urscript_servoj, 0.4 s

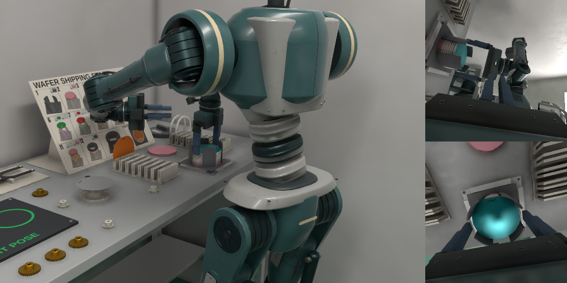R joints 70 35 -93 112 66 -82 -121, 388 -103 65, 6 0 -100, 35 -94 2, 110. L joints 65 14 -88 41 -15 96 -21, 461 -2 174, -58 -82 1, 1 1 100, 12. Torso joints 485. Base. Camera -782 848 533, 74 -61 -29, -63 -77 4
servoj([1.2227, 0.6121, -1.6312, 1.9531, 1.1461, -1.4262, -2.1177]) # right
rq_move(0) # right
servoj([1.1380, 0.2461, -1.5419, 0.7135, -0.2541, 1.6775, -0.3612]) # left
rq_move(227) # left
set_torso([0.485])
set_base([0.000, 0.000, 0.0000])

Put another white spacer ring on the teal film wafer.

servoj([1.2981, 0.6540, -1.5708, 2.0038, 1.2013, -1.4667, -2.1332]) # right
servoj([1.2153, 0.3569, -1.6116, 0.8569, -0.3079, 1.5913, -0.4513]) # left
set_base([0.000, 0.000, -0.0002])
